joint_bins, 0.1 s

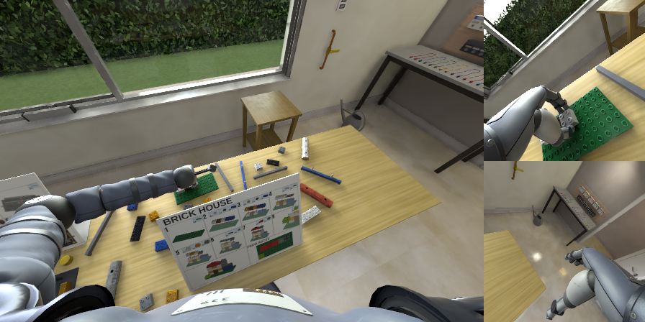R joints -7 125 -9 68 111 -55 29, 478 -697 486, 0 0 -100, 69 -72 0, 96, tips 15 -12 123, 21 106 124, 4 106 125, -13 107 122, -28 104 102. L joints 48 43 -83 98 17 -72 94, 533 220 28, 0 0 -100, -92 -39 0, 29, tips 15 -23 124, 23 -68 126, 6 -68 125, -10 -43 56, -22 -41 51. Torso joints 772. Base. Head 0 52. Camera 127 0 696, 62 0 -78, 0 -100 0

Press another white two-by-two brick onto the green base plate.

127 128 128 128 128 128 128 255 128 128 128 128 128 128 128 128 128 128 128 128 128 128 128 128 129 129 130 127 127 128 94 128 129 128 128 127 128 128 127 128 128 128 128 128 128 128 128 128 128 128 128 128
